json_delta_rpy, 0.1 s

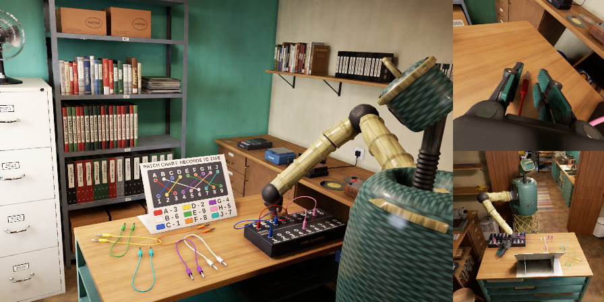R 774 -514 862, 37 -73 -58, -89 -46 2, 31. Camera -149 907 1575, 64 -72 -26, -74 -67 5

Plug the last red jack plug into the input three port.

{"arm": {"position": {"x": 0.1, "y": -0.1, "z": -2.6}}}
